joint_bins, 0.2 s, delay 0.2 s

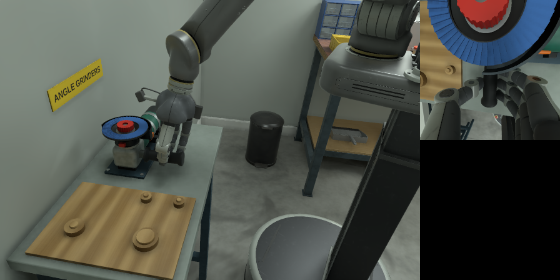R joints -76 52 -37 106 59 38 54, 455 439 61, 11 20 -97, 35 -92 -15, 23, tips 0 -23 175, 30 23 177, 0 23 178, -30 22 178. Torso joints 877. Camera 53 947 512, 40 -74 -53, -87 -50 4

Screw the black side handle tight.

157 127 147 133 154 145 80 13 128 128 128 128 128 128 128 128 128 128 128 128 128
